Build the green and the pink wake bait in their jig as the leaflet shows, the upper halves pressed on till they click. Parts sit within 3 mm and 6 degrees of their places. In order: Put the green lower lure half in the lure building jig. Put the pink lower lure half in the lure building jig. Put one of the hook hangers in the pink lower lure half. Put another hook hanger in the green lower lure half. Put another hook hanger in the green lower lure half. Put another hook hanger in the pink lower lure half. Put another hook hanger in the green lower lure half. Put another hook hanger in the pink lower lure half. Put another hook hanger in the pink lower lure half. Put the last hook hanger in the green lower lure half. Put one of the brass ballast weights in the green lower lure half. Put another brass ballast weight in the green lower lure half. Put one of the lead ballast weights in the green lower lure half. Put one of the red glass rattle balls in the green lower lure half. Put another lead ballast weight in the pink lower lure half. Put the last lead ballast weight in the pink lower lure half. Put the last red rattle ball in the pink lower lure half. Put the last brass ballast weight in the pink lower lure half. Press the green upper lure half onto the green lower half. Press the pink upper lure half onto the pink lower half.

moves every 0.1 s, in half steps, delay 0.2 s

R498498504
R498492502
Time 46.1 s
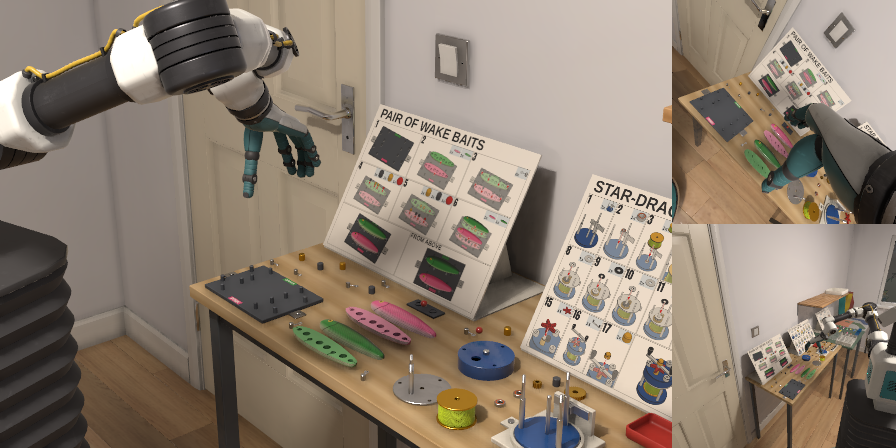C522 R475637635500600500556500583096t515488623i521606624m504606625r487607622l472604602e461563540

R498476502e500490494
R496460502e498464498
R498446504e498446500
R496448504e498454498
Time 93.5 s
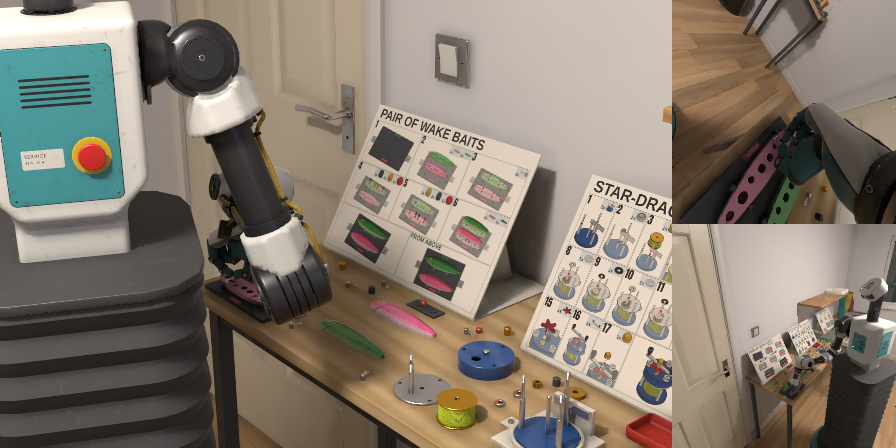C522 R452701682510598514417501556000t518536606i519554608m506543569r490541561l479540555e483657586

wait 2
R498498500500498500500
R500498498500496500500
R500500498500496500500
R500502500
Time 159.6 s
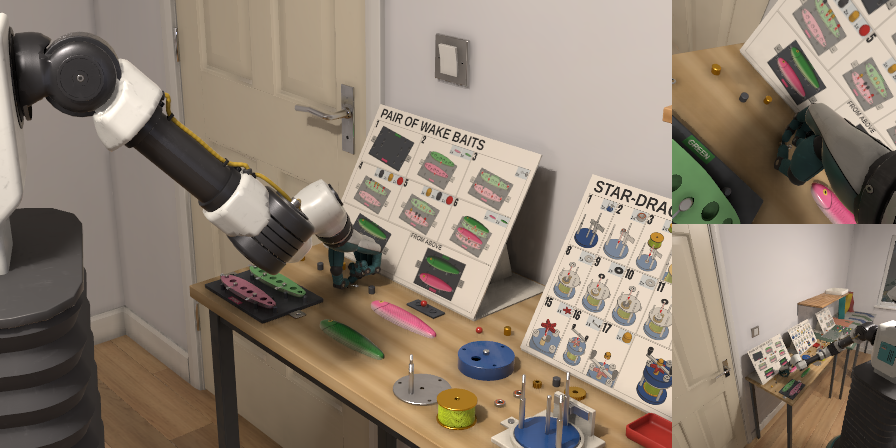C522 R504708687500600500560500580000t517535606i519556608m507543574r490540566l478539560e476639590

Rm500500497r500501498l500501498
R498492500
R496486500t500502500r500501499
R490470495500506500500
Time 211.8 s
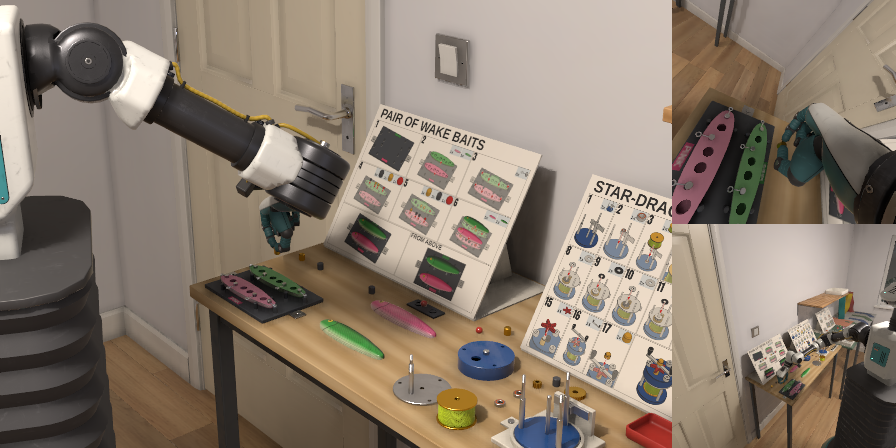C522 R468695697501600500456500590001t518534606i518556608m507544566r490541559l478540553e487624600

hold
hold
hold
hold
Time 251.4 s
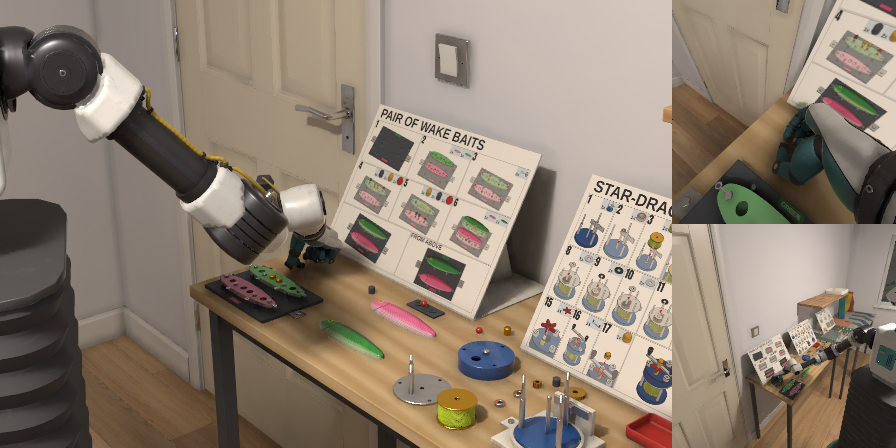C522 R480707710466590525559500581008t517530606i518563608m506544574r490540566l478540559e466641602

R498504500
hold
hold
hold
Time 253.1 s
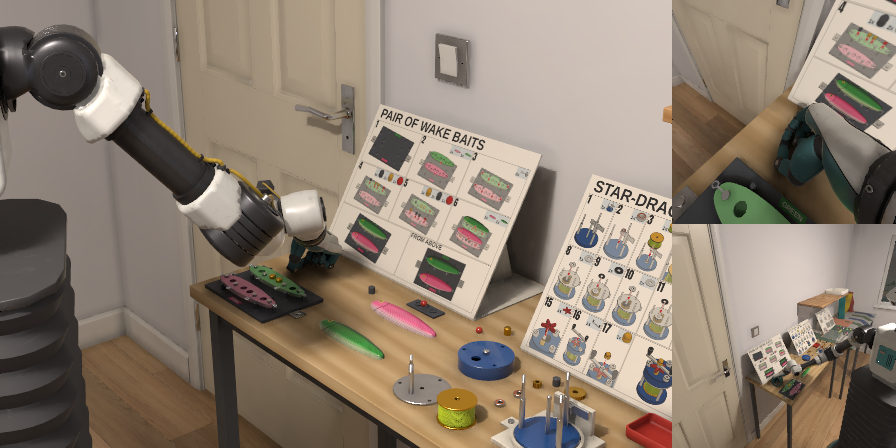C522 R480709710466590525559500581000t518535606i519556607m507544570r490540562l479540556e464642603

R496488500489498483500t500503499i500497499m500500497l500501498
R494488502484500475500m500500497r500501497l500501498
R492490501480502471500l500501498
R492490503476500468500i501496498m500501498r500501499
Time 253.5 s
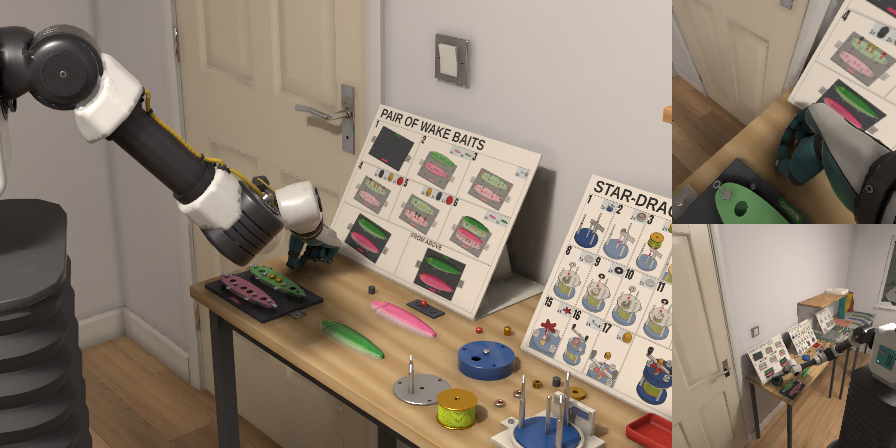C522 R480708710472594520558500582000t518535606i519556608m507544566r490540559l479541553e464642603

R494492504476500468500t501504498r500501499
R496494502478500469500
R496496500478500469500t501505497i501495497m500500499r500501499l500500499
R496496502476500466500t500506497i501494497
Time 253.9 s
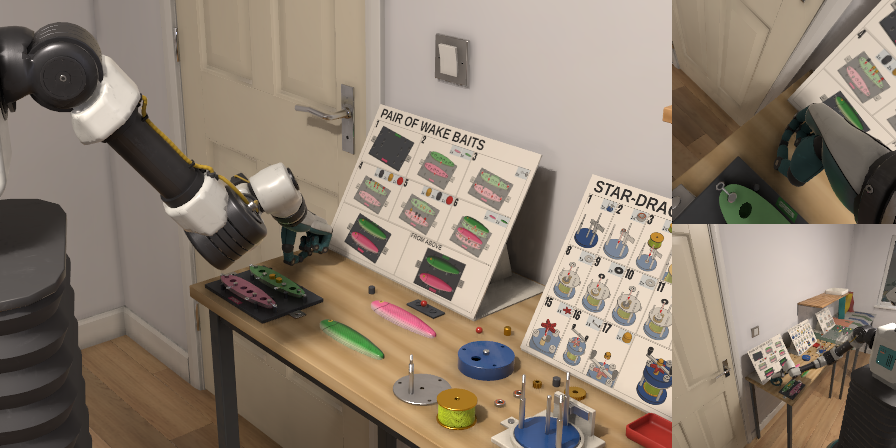C522 R480707710494600504558500581001t518535606i519556608m507545564r490541557l478541552e458645608

R496496502476500466500t500507497i501493497r499501499
R494496500478500467500
R496498500478500469500i501493496
R496500500476500468500
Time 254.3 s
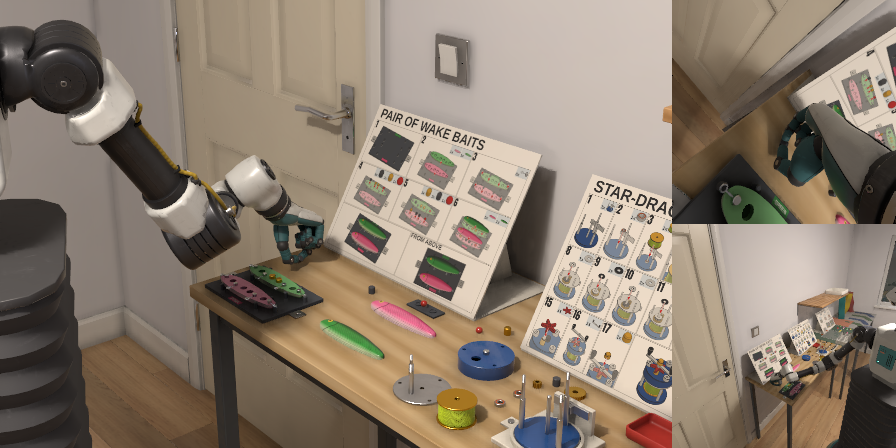C522 R481706710517598487558500581001t518535606i519556608m507545563r490542556l478541551e448649616

R498498500476500466500
R498500498478500467500
R498500498478500469500t500506497i501494497
R496502500480500471500t501504498i501496498
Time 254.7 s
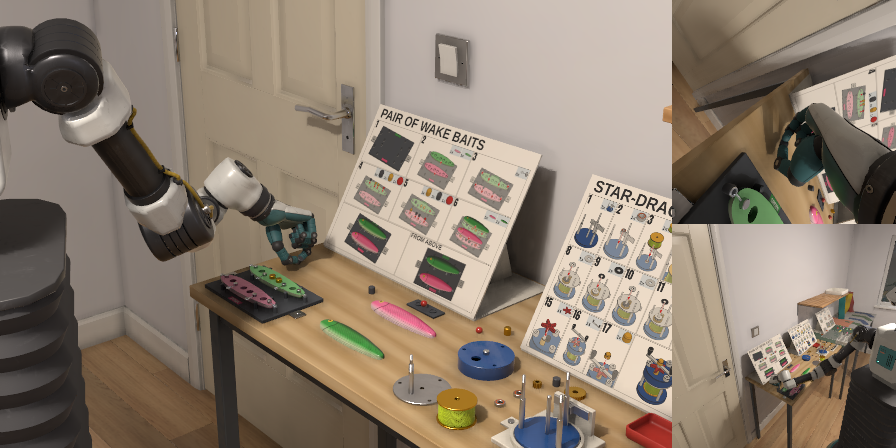C522 R481706709539588472558500581001t518535606i519556608m507545563r489542556l478541551e437650624

R496502500483500477500t500503499m500500501r500500501l501500501
R498502498489498485500m500500502
R498498498r500500502l501499502
R498496496500500498500t500504498
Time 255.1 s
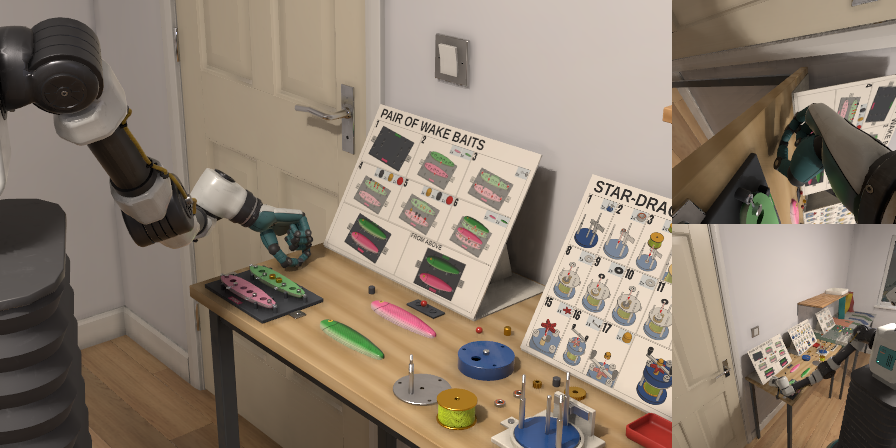C522 R482707709554574460559501581001t518534606i519556608m507545564r490542557l478541551e429647632

hold
hold
R500498498
R500500498t501505498r500500499
R500500498l500501499
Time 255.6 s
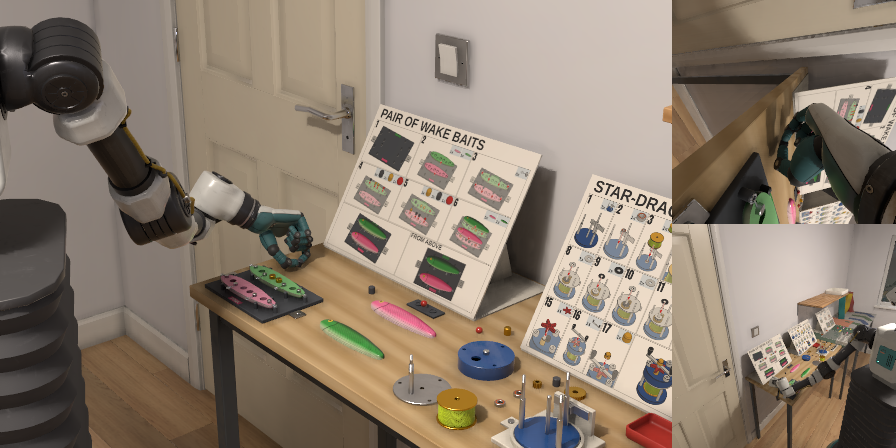C522 R481707709555573460558500581001t518534606i519556608m507545565r490542558l479541553e428647633

Rm500500499
R498498498
Rr500501499
Rm500500499l500500499
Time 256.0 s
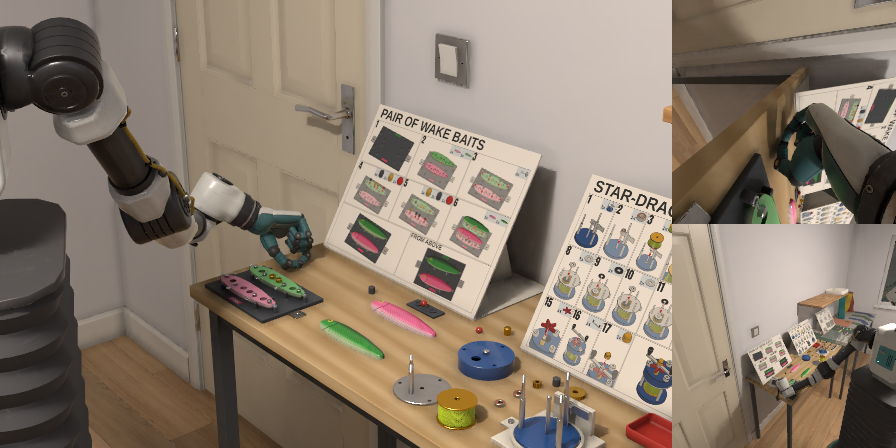C522 R482708709555573460558500581001t518534606i519556608m507545565r490542558l478541552e428647633

Ri501495497
Rt500504498i500496498r500500499
Rt500501499i500499499r500499500
Rt500499500i500501500m500500501r500500501l500500501
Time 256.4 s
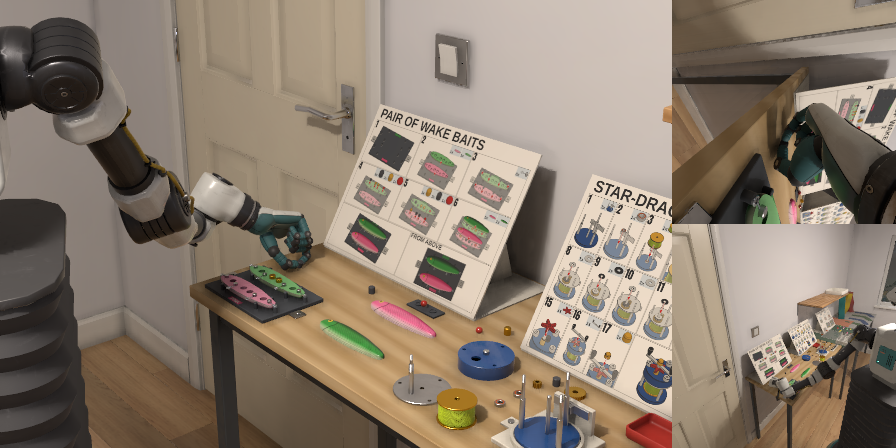C522 R482708709555573460558500581001t518534606i519556608m507545564r490543557l478541551e428647633

Rt500496501i500503500
Rt500494501i500505500
Rt500494502i499508500m500499504r500498503l501499503
Rt500499500i499505500m500500506r500498504
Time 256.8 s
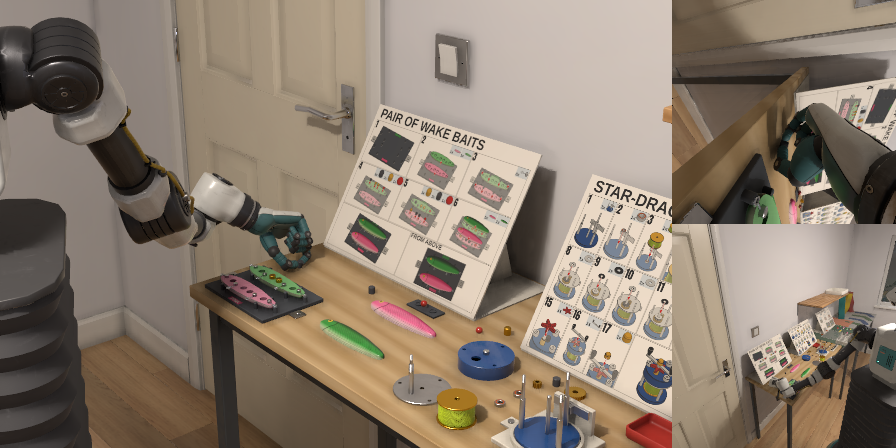C522 R482708709555573460558500581003t517533606i519557608m507545564r490543558l478541552e428647633

Rt500502499m500500506r500499502l501498505
Rm500500506r500500502
R500490498r500500502l500499504
R498484498l500500502
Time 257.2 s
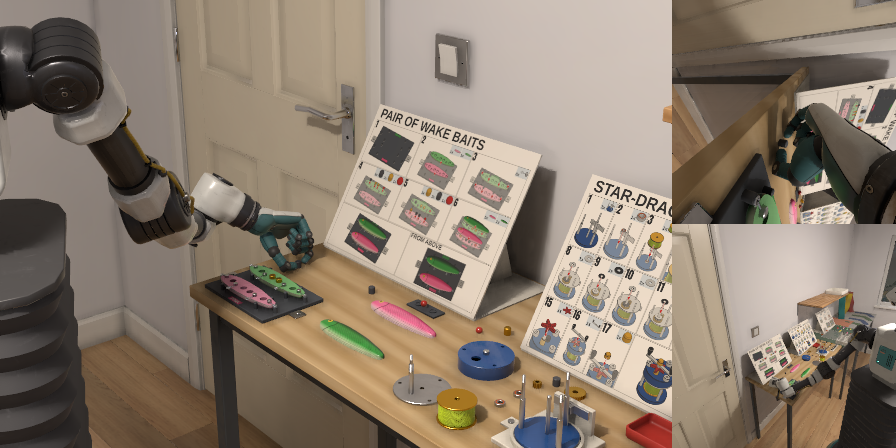C522 R482708709555573460558500581010t517529607i518564608m507544570r490541561l478540555e428647633

R498480498r500500502
R498482498r500500502l501500501
Rr500500502
hold
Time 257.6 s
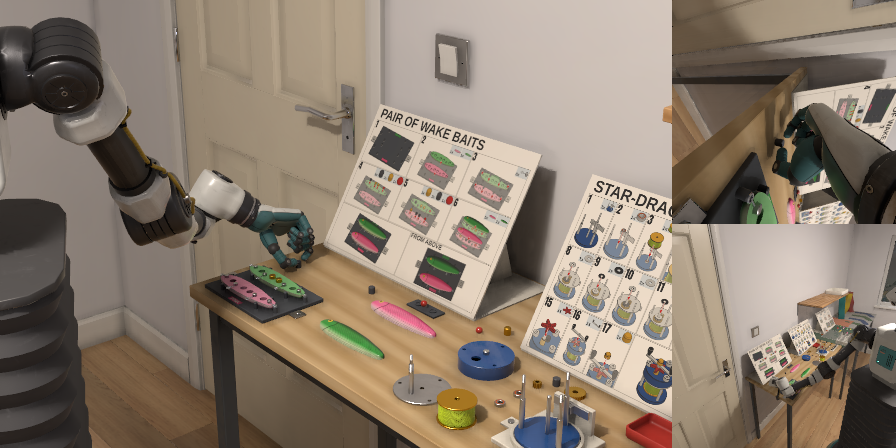C522 R482706709555573460558500581008t517531606i518564608m507544574r490541563l478539559e428647632

Rr500499501
Rr500499501
R498494498i500499499
R500494498506502506500
R500492496509506513500i500499500
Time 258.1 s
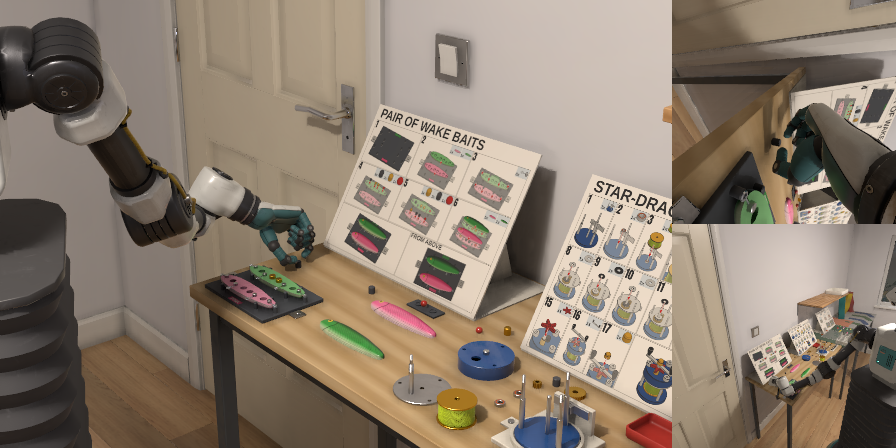C522 R482705709555573460558500581008t517531606i518564608m507544574r490540566l479539560e429647632

R502492496513508517500
R500492498517508521500
R500492496519508521500
R500490496519510521500
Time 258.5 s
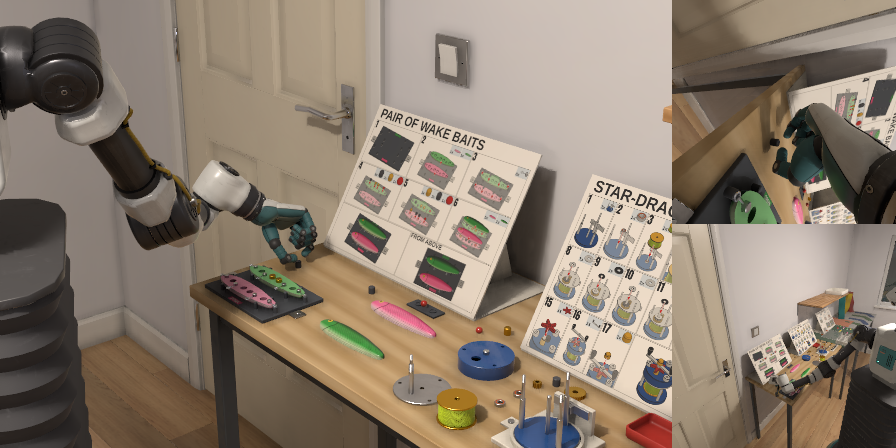C522 R482705709546581464561500579008t517531606i518563608m507544574r490540566l479539560e431648630

R500494496519510521500
R502494498519510521500
R500494498519508521500
R500494496521508521500
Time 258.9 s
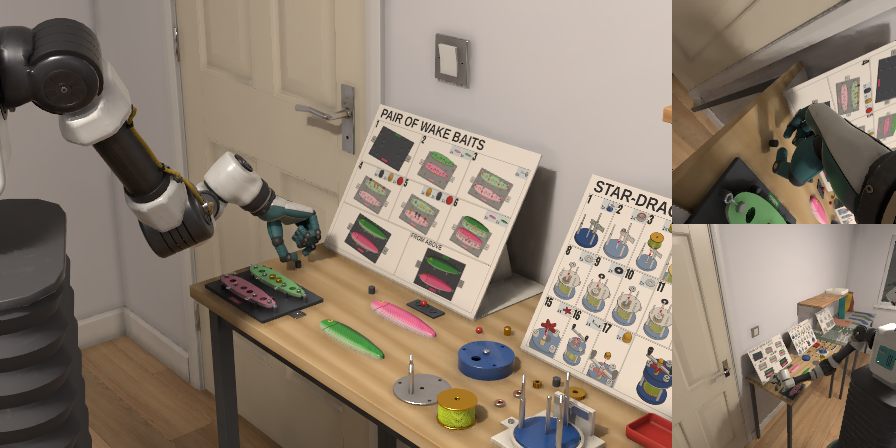C522 R481705709531591473567500575008t517531606i518563608m507544574r490540566l479539560e437649625

R500494496521508521500
R500494496521510521500
R500494496521510519500
R500496496519508519500
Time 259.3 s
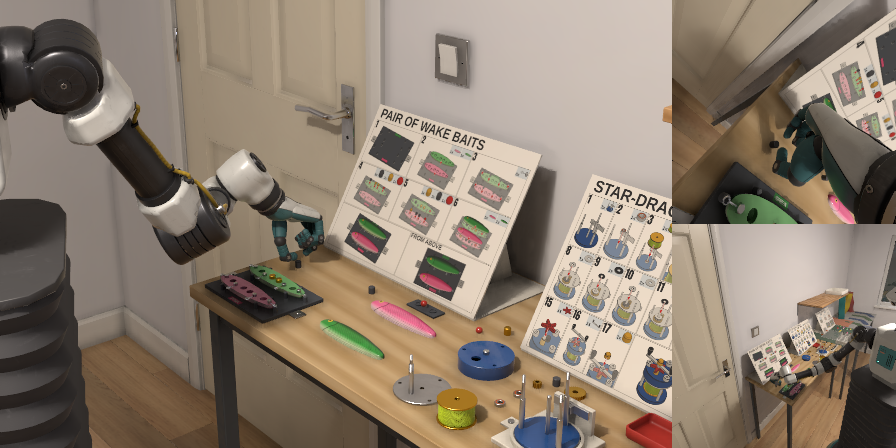C522 R481704709515598485571500570008t517531606i518563608m507544574r490540566l479539560e443649620

R500496498517506515500
R498496498513506511500
R498498498508504506500
hold
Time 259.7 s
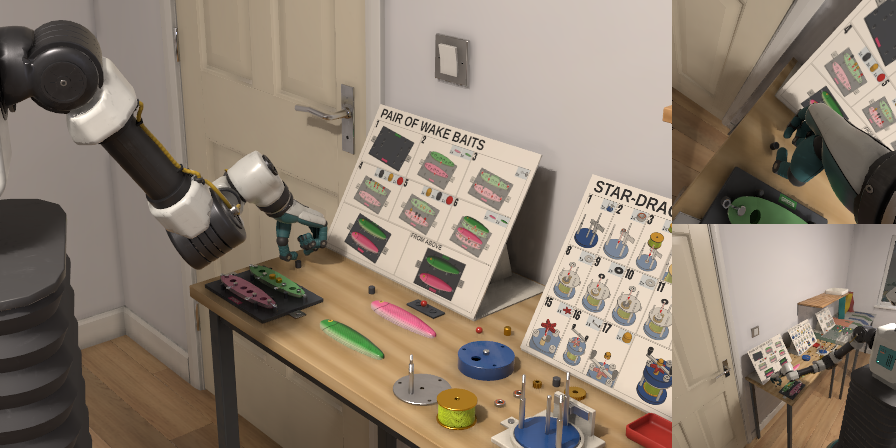C522 R481704709502600498575500566008t517531606i518563608m507544574r490540566l479539560e450648614

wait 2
R498496498
hold
R494498500
R492502503
R492510503
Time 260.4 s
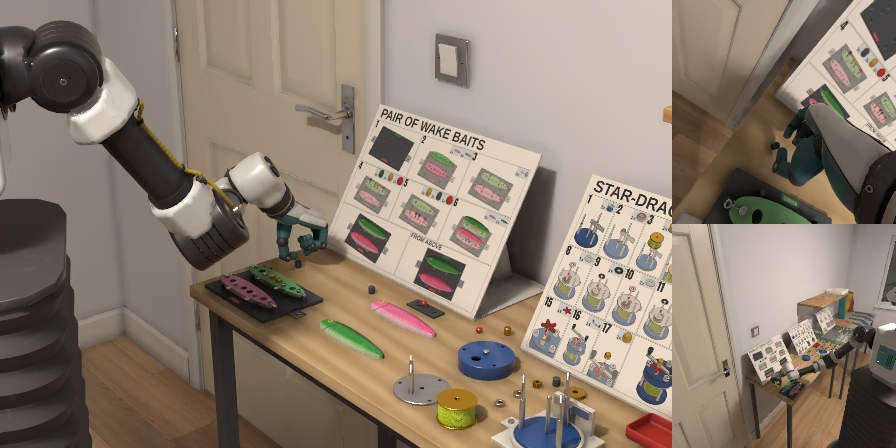C522 R481704709500600500576500565008t517531606i518563608m507544574r490540566l479539560e451648613

R496514500
R498512498
hold
R498500500
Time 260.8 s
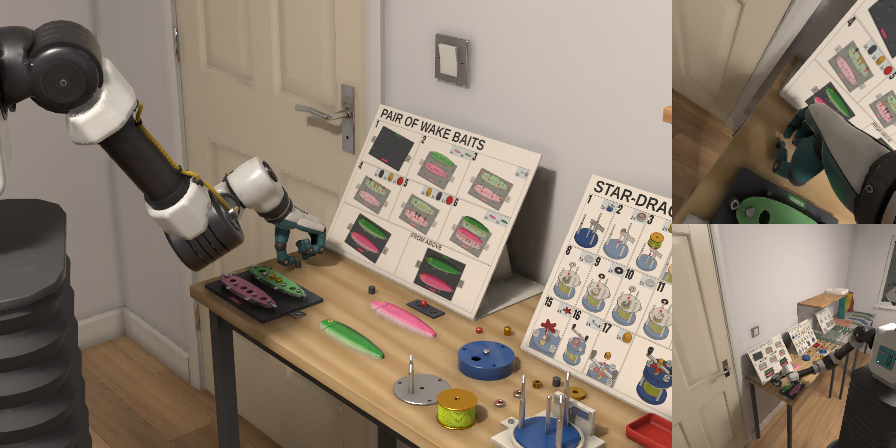C522 R480707710500600500576500565008t517531606i518563608m507544574r490540566l479539560e449649614

hold
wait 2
Rt500505500i501495500
hold
Ri501495500
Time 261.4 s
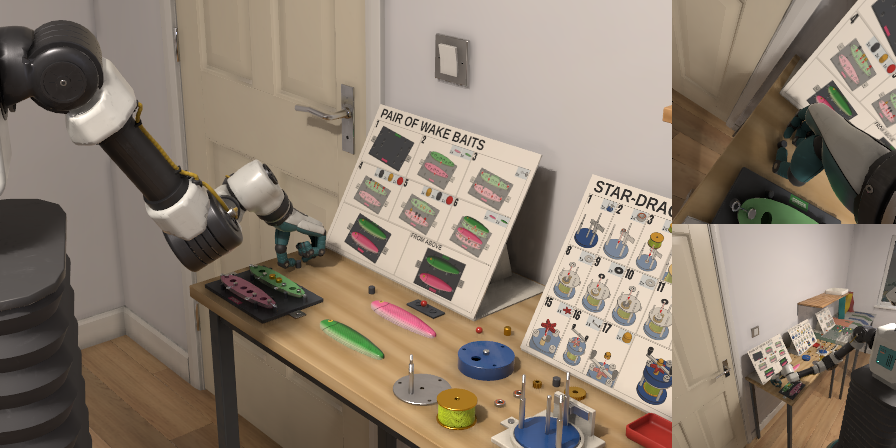C522 R480708710500600500576500565008t517531606i518563608m507544574r490540566l479539560e448649614

Ri500495500
Rt500498499i500498499
Rt501501498i501497497m500500498r500501498l500500498
Rt501503498i501497497m500500497r500500497l501500497
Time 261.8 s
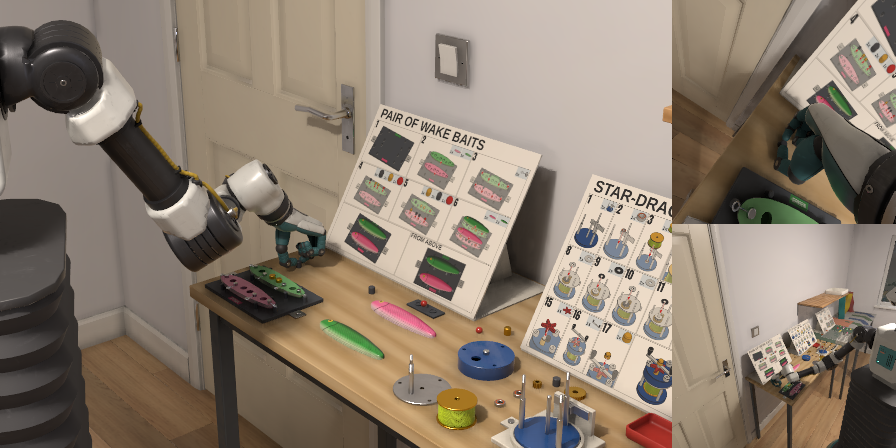C522 R480708710500600500576500565001t517534607i518558609m507544574r490540566l479539560e448649614

Rt501505498i501496498m500500497r500500497
Rt500504499i500496499m500500497r500500497l501500497
Rm500500497r500500497
R498494498m500500497r500500497l500500498
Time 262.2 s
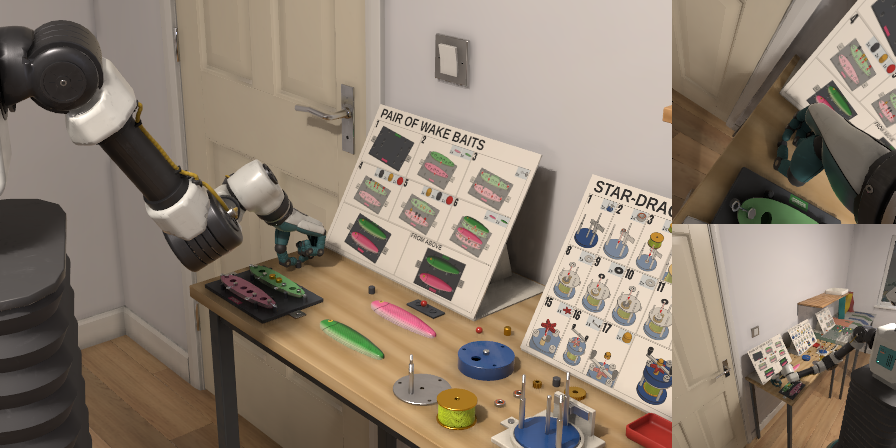C522 R480708710500600500576500565001t518534606i519557607m507544571r490540563l479539557e448649614

R498492498m500500497r500500497l500500498
R498492500t500505498i501495498m500500497l500500498
Rt500503499i501496499m500500497r500501498l500501498
R498494500i500497499m500500499l500501499
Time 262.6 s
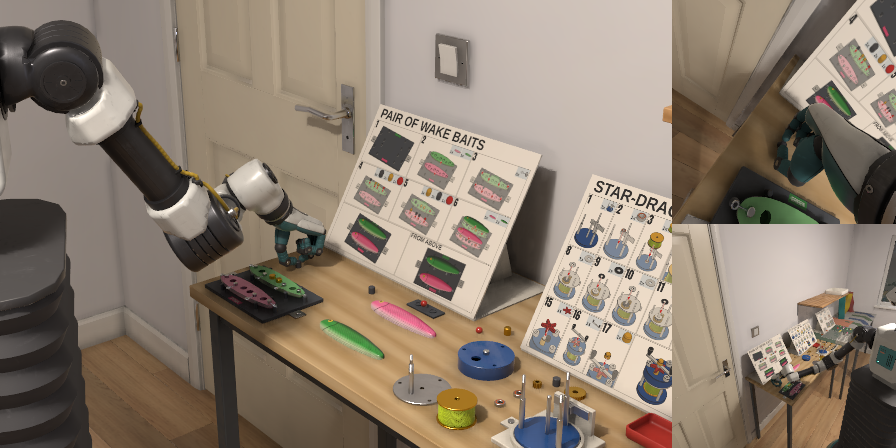C522 R480707710500600500576500565001t518534606i518557608m507544567r490540560l479539554e449649614

Rm500500501r499502500l500501500
Rm500500502r499501501l500501501
R498494498m500500502r500500502l500500502
R498492500
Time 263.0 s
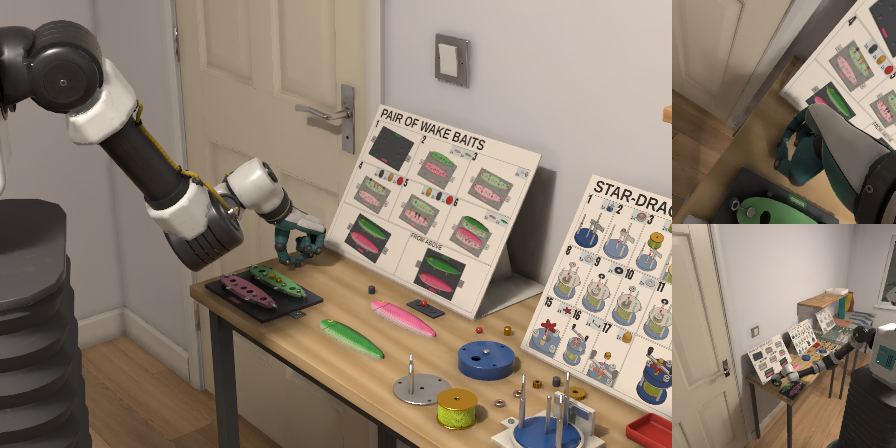C522 R480707710500600500576500565001t517534606i518556608m507544566r490541558l479540553e449649614

R498492500
hold
hold
R500496498
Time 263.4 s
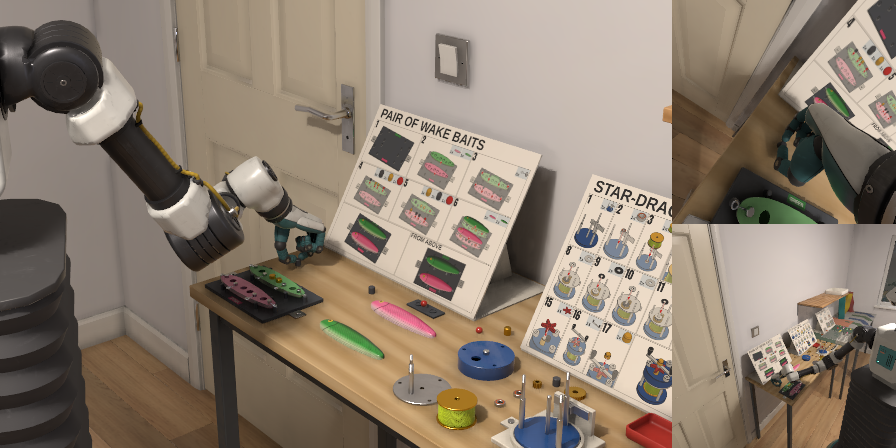C522 R480706710500600500576500565001t517534606i518556608m507544567r490541560l478540555e449649614

hold
R493482492
R479458481500502500500
R458452461500504500500
R434468440500504500500
R428490433500504500500
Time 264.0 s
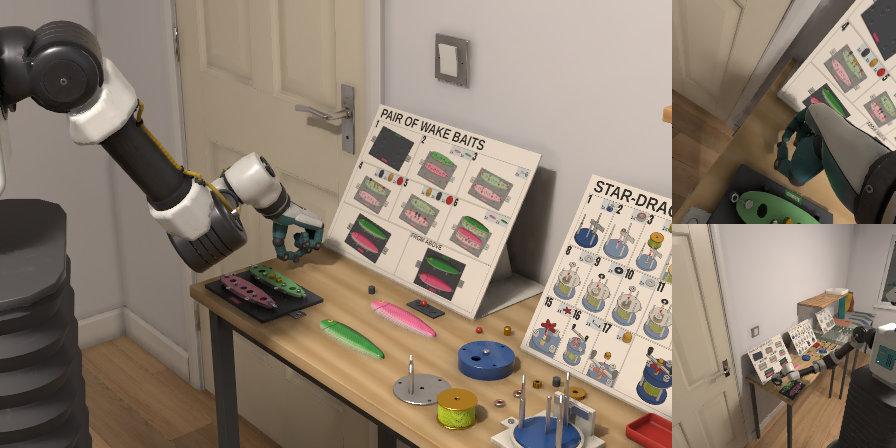C522 R478703708500600500576500565001t517534606i518556608m507544567r490541560l478540555e451648611

R441506446500504502500i501497498
R462510468t500504498i501496497m500500499r500501499l501501499
R483506485498502500500i501497498r500501498
Rt500503499r500500499
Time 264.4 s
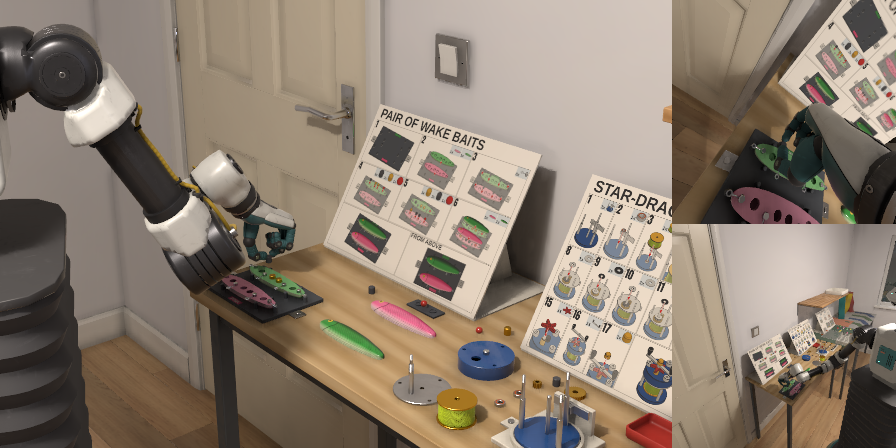C522 R467699698501600501578499563001t517534606i518556608m507544567r490541560l478540555e450652600

Rm500500501
Rr500500501l500499501
hold
R496498502
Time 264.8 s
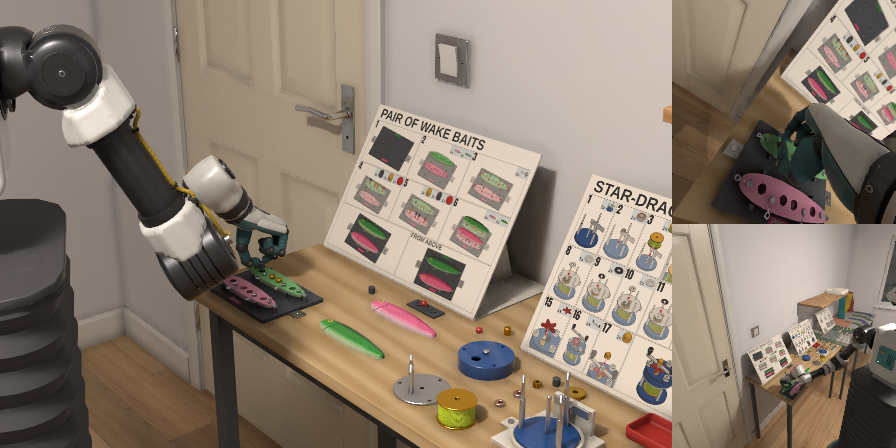C522 R464701695500600500579500562001t517534607i519556608m507544566r490542559l479541554e448653598

R496500502
R498502500
R498502500
R498504498
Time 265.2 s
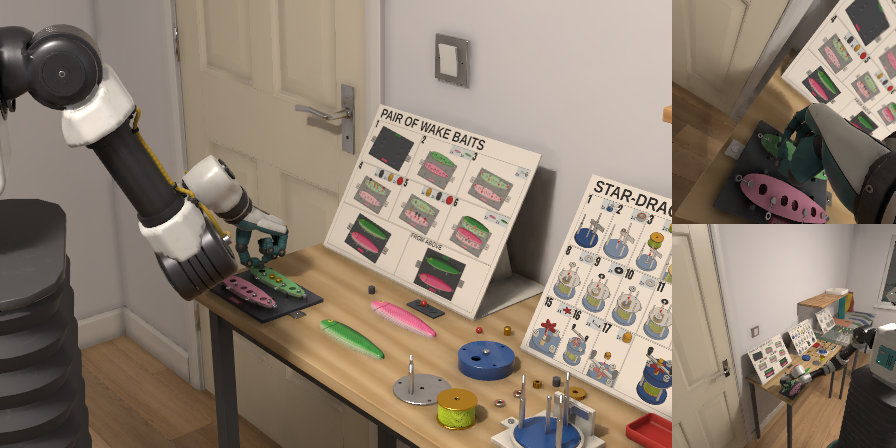C522 R464701695500600500579500562001t517534607i519556608m507544567r490542560l479540554e448653599

R498506500
R498510498
R498508500
hold
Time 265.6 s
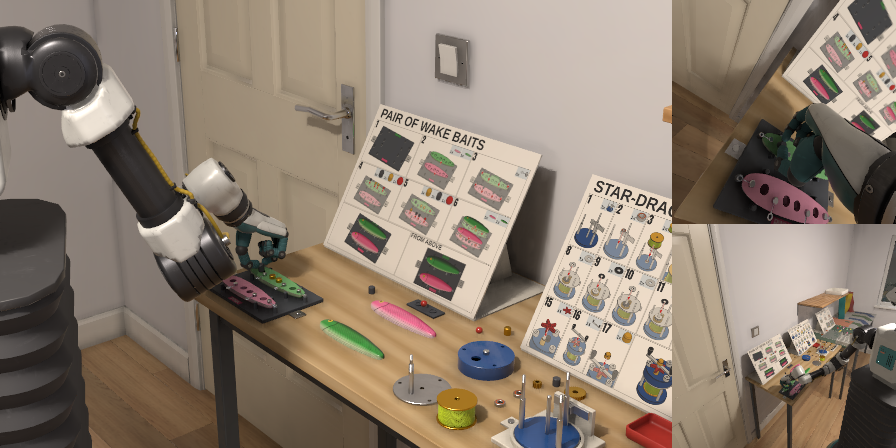C522 R464702695500600500579500562001t517534607i519556608m507544567r490542560l479540554e447654598

hold
hold
Rt500501499i500499499
Rt500500499i500499500
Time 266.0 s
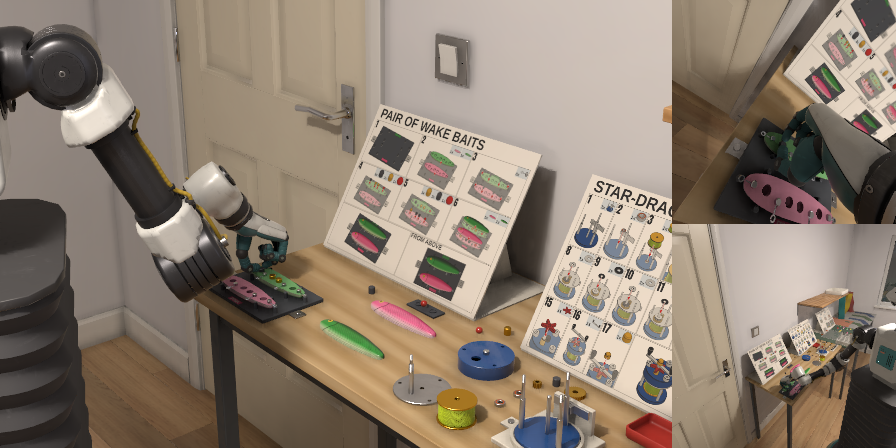C522 R464704695500600500579500562001t517534607i519556608m507544567r490542560l479540554e447654598

Rt500498500i500502500
Rt500495501i500505500
Rt500496501
Rt500498500i499505500m500500502r500499502l500500501
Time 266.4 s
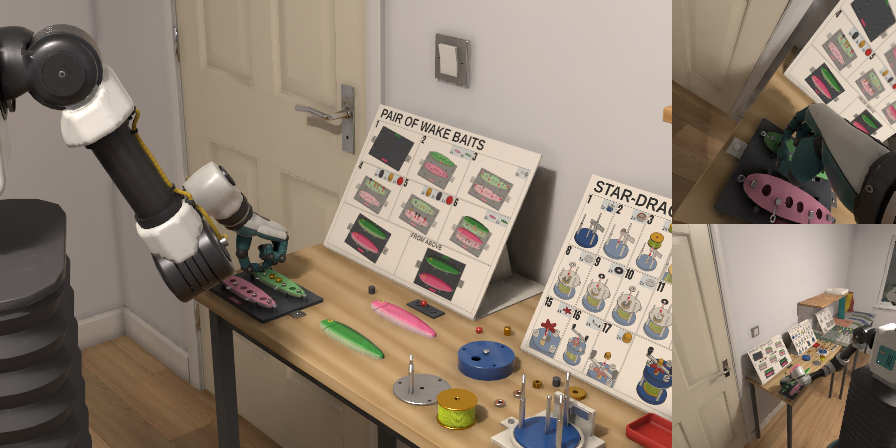C522 R464704695500600500579500562001t517534606i519557608m507544567r490542560l479540554e447654598

Rm500500504r500498503l500500502
Rt500501500m499500505r500498503l500500503
R498494500t500501500m499500504r500499503l500500502
R498486500m500500503l500500502
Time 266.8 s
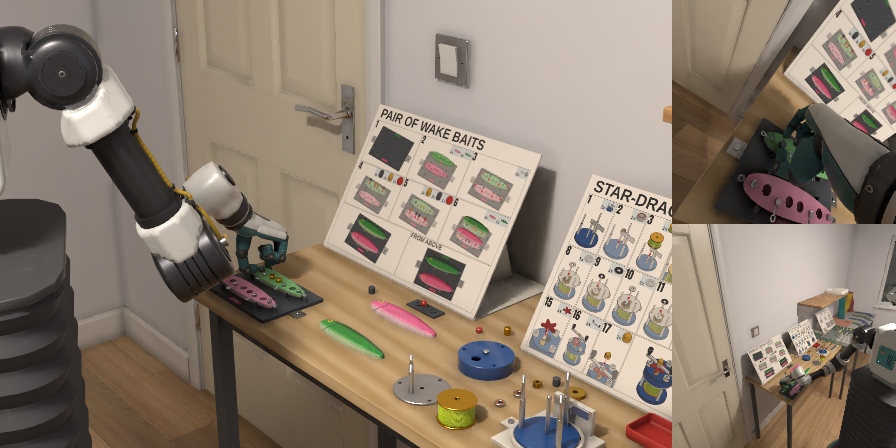C522 R464704695500600500579500562008t517530607i518563608m507544569r490541562l478540555e447654598

R512478493500506500500m500500502r500500502
R537472482500518500500
R564476472500528500500r500501501l501499501
R584484465500534500500
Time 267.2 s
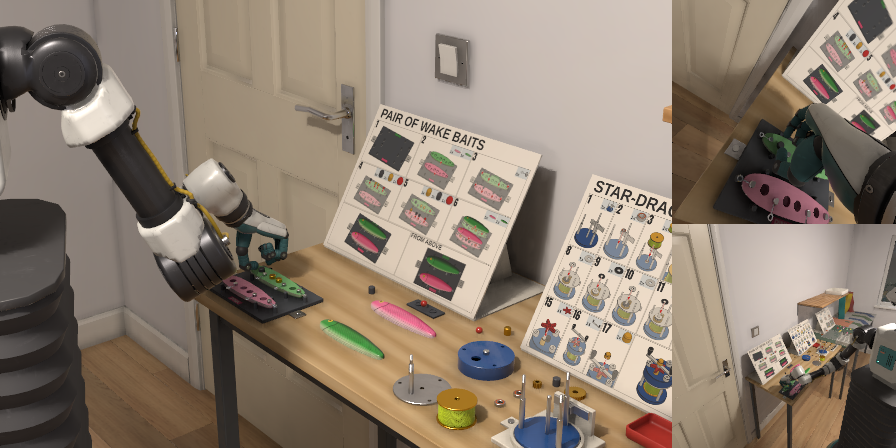C522 R464702695500600500579500562008t517531607i518563608m506544573r490540564l478540558e448653598

R595494458500536500500
R599496456500538500500
R597496458500538500500
R597494458500538500500
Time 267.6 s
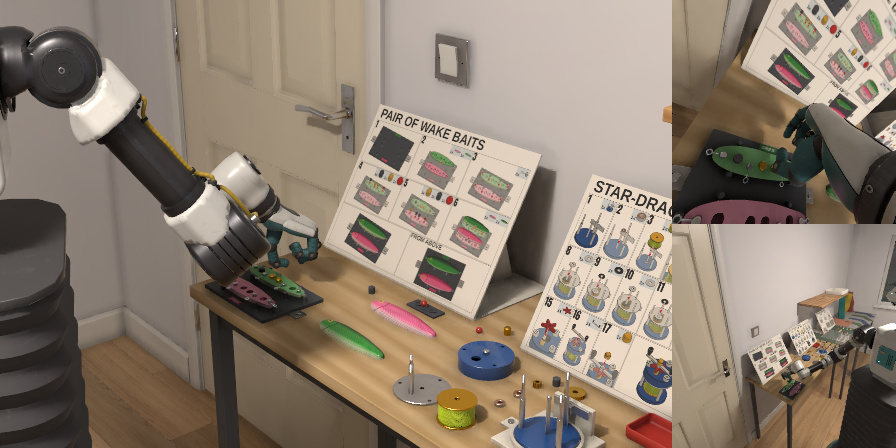C522 R479699689500600500590500544008t517531607i518563608m506544574r491540566l479539559e462645596

R597496458500536500500
R597496458498536498500
R597496458498538498500
R597496456500538500500
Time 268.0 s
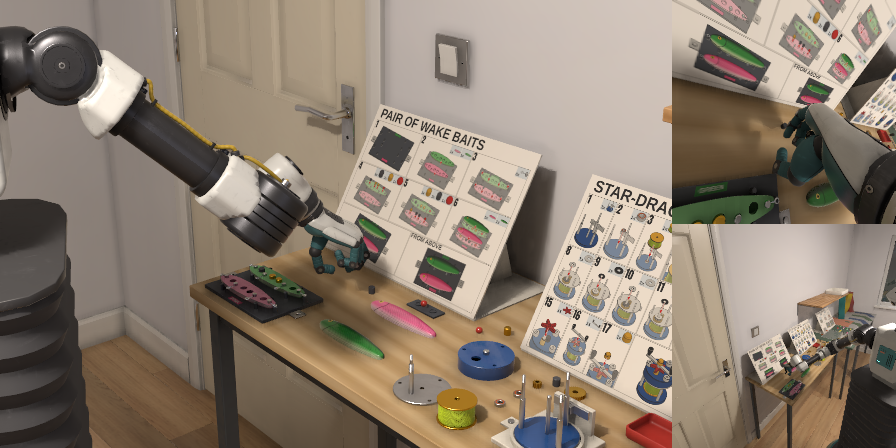C522 R502699679499600501599500515008t517531607i518563608m506544574r491540566l479539559e474633594

R597496458500538500500
R597498458500536500500
R582510463500534498500
R552526475500528498500
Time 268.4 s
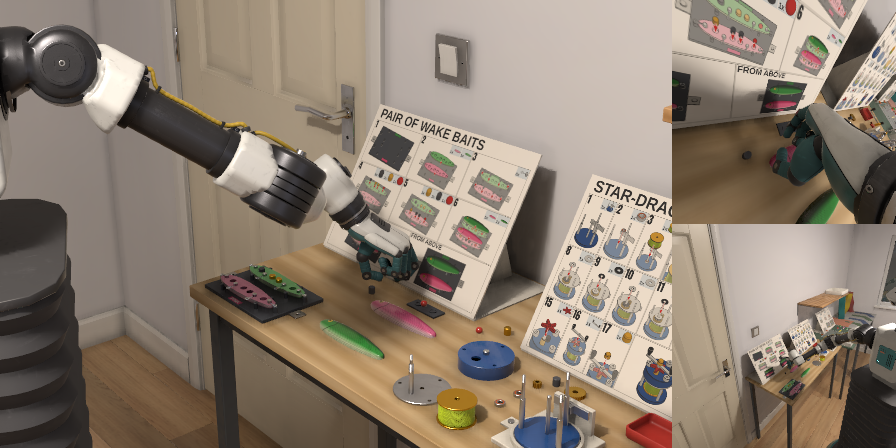C522 R523699670500600500599501487008t517531607i518563608m506544574r491540566l479539559e480625597

R521530487498518498500
R502516496
R496502500
hold
